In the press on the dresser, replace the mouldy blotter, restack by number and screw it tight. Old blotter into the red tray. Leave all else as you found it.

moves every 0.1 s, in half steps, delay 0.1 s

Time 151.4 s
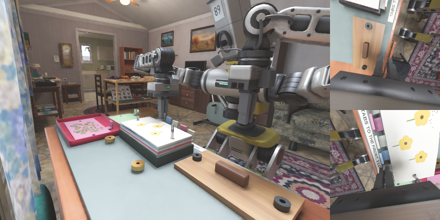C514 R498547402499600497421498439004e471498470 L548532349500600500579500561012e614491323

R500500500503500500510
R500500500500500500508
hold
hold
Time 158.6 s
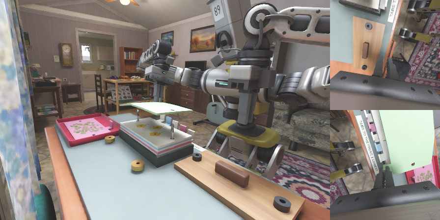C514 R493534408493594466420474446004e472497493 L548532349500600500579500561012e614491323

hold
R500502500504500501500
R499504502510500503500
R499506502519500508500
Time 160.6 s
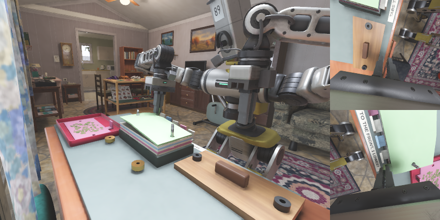C514 R493544409490599492422488439004e471496480 L548532349500600500579500561012e614491323

R500508500510500488500
R500506500506500492500
R500502500
R500500500500500500510
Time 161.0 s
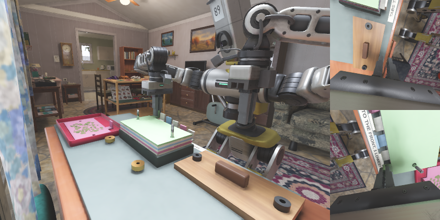C514 R493546409500600500421500439004e471497477 L548532349500600500579500561012e614491323

R500500500500500500508
hold
hold
hold
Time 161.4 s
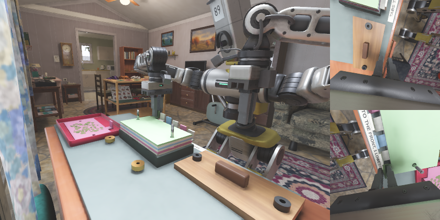C514 R493546409500600500421500439012e471497477 L548532349500600500579500561012e614491323

hold
R500486500 L495500491500500500522
R499470502 L485502477
R495446509e507472511 L473502460
R489434520 L463506444
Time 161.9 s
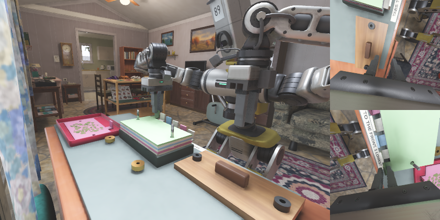C514 R493541409500600500421500439012e471496477 L546532346500600500579500561034e614491323

R475450547 L458520438
R462478572 L460540442
R457492586 L472558462e485514496
R457496586 L488566480
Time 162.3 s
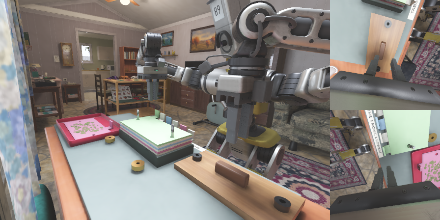C514 R486532421500600500421500439012e472494488 L537538333500600501579499561034e608494322

R459498583 L496552492
R463500575e517518575 L498534499
R472500557 L500516503
R481500536
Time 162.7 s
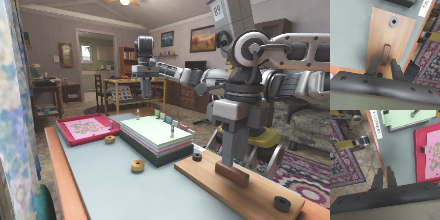C514 R478532439500600500421500439012e475498506 L536548332500600500579500561034e608497321

R490500515
hold
hold
L498510499
L498522499
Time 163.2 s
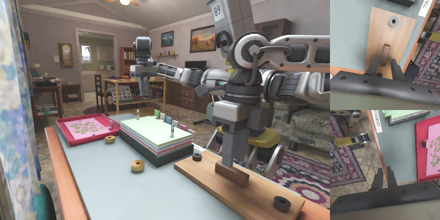C514 R476532442500600500421500439012e476500510 L536549332500600500579500561034e608497321

L500530500
L500530500
L500528500
L500524500
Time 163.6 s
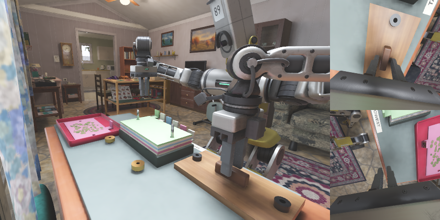C514 R476532442500600500421500439012e476500510 L536554332500600500579500561034e608500321

L500514500
hold
L500500500
L500500500500500500466
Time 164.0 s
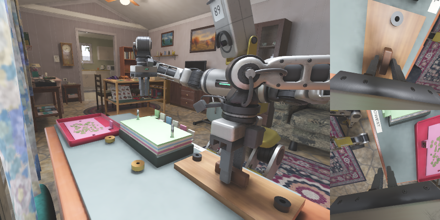C514 R476532442500600500421500439012e476500510 L536558332500600500579500561034e607501320

hold
hold
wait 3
L500490500
L500480500
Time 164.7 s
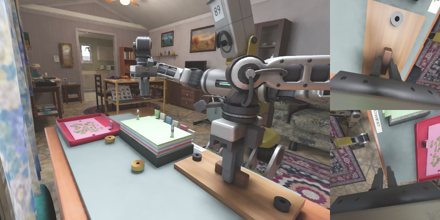C514 R476532442500600500421500439012e476500510 L536558332500600500579500561020e607501320

L500462500
L500450500
L500444500e501476506
L500442500e499472507
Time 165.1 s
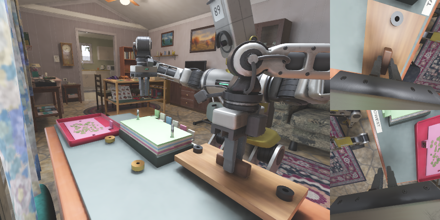C514 R476532442500600500421500439012e476500510 L536550332500600500579500561020e608499321

L500442500
L499444502
L497446503
L492446507
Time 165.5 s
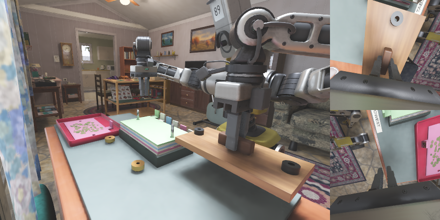C514 R476532442500600500421500439012e476500510 L536538332500600500579500561020e607494322

L482456519
L471470530
L464486535e462478513
L462494538
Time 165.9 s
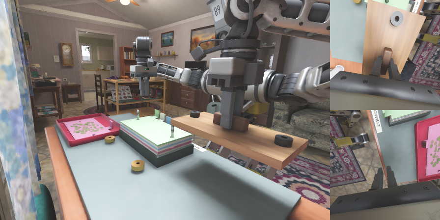C514 R476532442500600500421500439012e476500510 L533529336500600500579500561020e602489324

L460498540
L460500540
L460500540
L460498540
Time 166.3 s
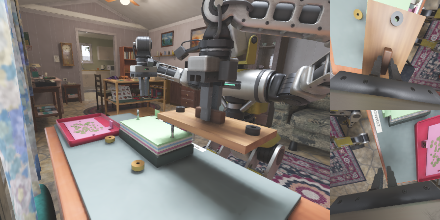C514 R476532442500600500421500439012e476500510 L524528344500600500579500561020e593486327

L462498538
L462498538e460488521
L462500541e460486524
L460498540
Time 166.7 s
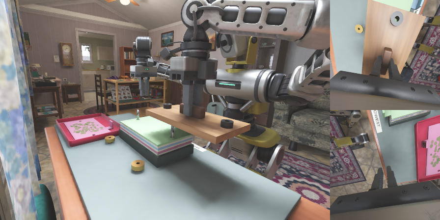C514 R476532442500600500421500439012e476500510 L515528353500600500579499561020e583485331

L462498538
L462500538
L460500540
L460498540
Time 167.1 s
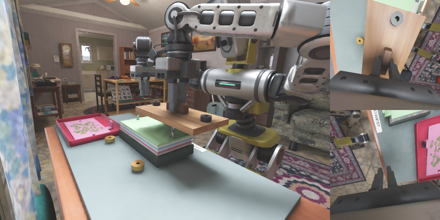C514 R476532442500600500421500439012e476500510 L507528362500600500579500561020e574483337

L463498540
L463498540e463492537
L460498540
L462498538
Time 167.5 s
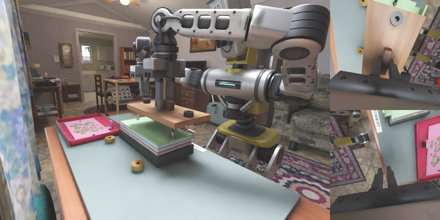C514 R476532442500600500421500439012e476500510 L498528371500600500579499561020e565483344

L468504531
L477506522
L486510514
L494514508
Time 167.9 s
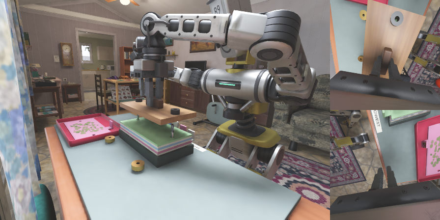C514 R476532442500600500421500439012e476500510 L491529377500600500579500561020e558484351

L499510502
L500504500
hold
hold
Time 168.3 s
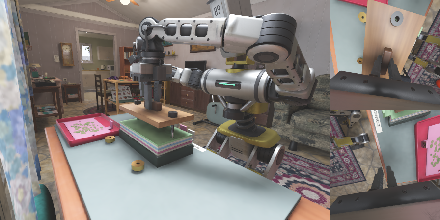C514 R476532442500600500421500439012e476500510 L491531378500600500579500561020e557485352

hold
L500502500
L500506500
L500508500
L500508500
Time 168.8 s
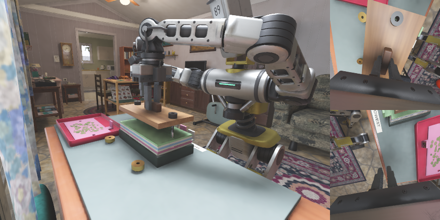C514 R476532442500600500421500439012e476500510 L491532379500600500579500561020e557485351

L502510501
L502510501
L500510500
L500510500
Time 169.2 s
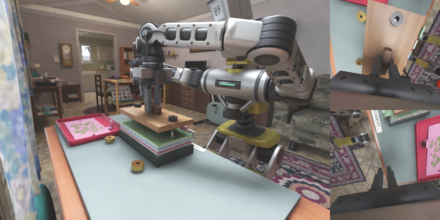C514 R476532442500600500421500439012e476500510 L491535379500600500579500561020e557486351

L500508500
L500508500
L500508500
L501506498
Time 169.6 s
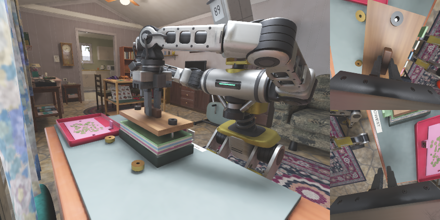C514 R476532442500600500421500439012e476500510 L491537379500600500579500561020e557487350

L501502498
L500500500
hold
hold
hold
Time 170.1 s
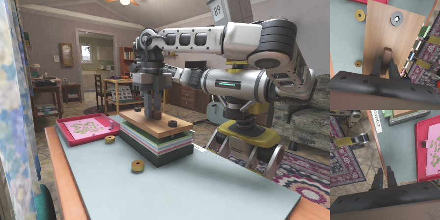C514 R476532442500600500421500439012e476500510 L491538378500600500579500561020e557488350

hold
hold
L500500503
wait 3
L500500500
L500504500
L501508498e502494501
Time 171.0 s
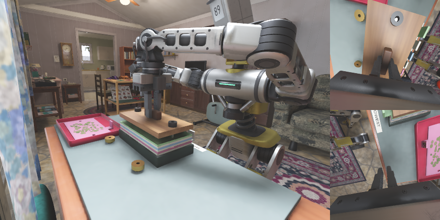C514 R476532442500600500421500439012e476500510 L491538379500600500579500561020e557488350

L501510498e499496502
L500508500
L500508500
L500508500
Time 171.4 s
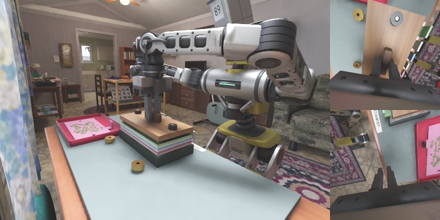C514 R476532442500600500421500439012e476500510 L491540379500600500579500561020e557488350

L500510500
hold
L500502500
L500502500500500500515
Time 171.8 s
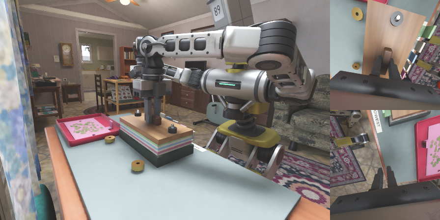C514 R476532442500600500421500439012e476500510 L491542379500600500579500561020e557489349

hold
hold
hold
hold
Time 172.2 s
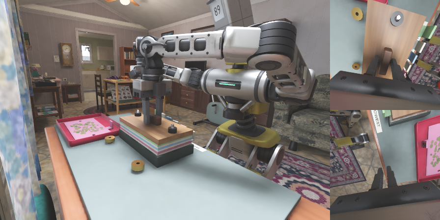C514 R476532442500600500421500439012e476500510 L491543379500600500579500561035e557489349

hold
R495500483500500500530 L500484500
R487500462 L500466497
R475500429 L496456473
R464502402 L489456443500500500508
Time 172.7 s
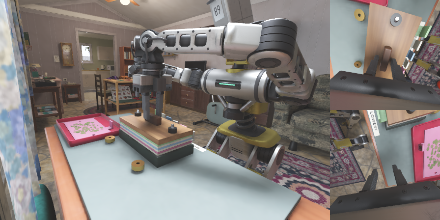C514 R474532436500600500421500439042e475499506 L491538378500600500579500561035e557488350

R459502382e485480391 L483470409
R458502374e494480380 L479492386
R456500370e505486373 L478516377
R455504371e516494369 L481536387
